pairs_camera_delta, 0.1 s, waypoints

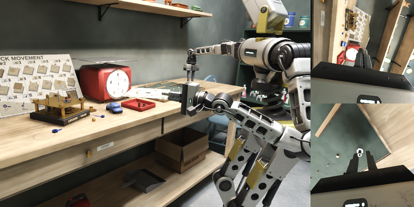R 270 -182 1762, -3 96 27, 92 -8 39, 24. L 38 -31 854, -88 -16 45, 3 -96 -27, 1. Base. Camera 370, 3 -96 -27

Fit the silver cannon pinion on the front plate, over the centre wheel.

R: position x=-5 y=+3 z=-10 rotation rx=-0.1 ry=-0.4 rz=-0.4 | L: position x=+0 y=-2 z=+1 rotation rx=+0.3 ry=+0.0 rz=-0.2 grip=-1 | base forward=+0 left=+0 turn_left=+0.0
